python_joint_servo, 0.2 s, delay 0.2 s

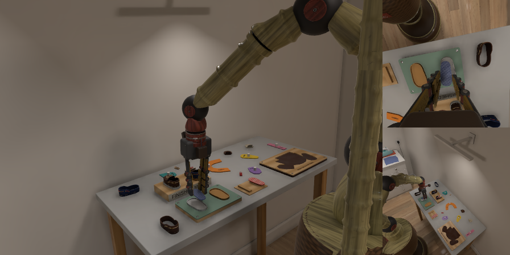R joints -28 -13 60 85 0 44 -144, 471 232 73, 5 2 -100, 14 99 3, 32. Torso joints 127. Base. Camera -266 742 559, 79 -54 -29, -58 -81 -7
arm.servo_j([-0.485, -0.220, 1.042, 1.484, -0.002, 0.776, -2.510])
arm.gripper.move(0.032)
torso.move(0.127)
base.move(0.000, 0.000, 0.000)

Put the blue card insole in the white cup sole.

arm.servo_j([-0.499, -0.133, 1.037, 1.429, -0.004, 0.806, -2.643])
arm.gripper.move(0.029)
